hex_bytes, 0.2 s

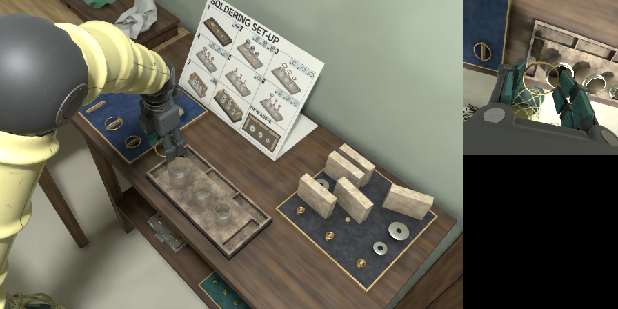R -160 844 676, 0 100 0, 69 1 -73, 57. Camera 977, 0 79 61, 100 0 0

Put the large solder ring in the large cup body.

81095786280080080083B
